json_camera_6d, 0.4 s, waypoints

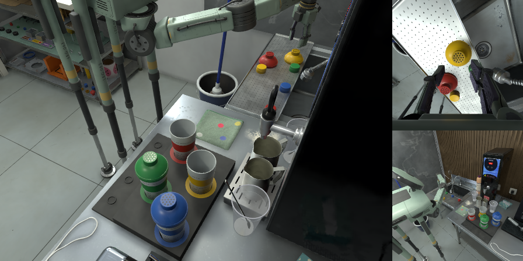R 451 -407 1309, -1 68 73, 53 63 -57, 56. Base. Camera 1578, 0 -68 -73
{"arm": {"position": [0.451, -0.407, 1.309], "rotation": [0.848, -0.380, 0.368, 0.529, 0.627, -0.571], "gripper": 0.056}, "base": [0.000, 0.000, 0.000]}

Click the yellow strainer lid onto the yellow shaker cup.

{"arm": {"position": [0.459, -0.403, 1.321], "rotation": [0.848, -0.388, 0.360, 0.530, 0.621, -0.578], "gripper": 0.056}, "base": [-0.001, 0.000, 0.000]}
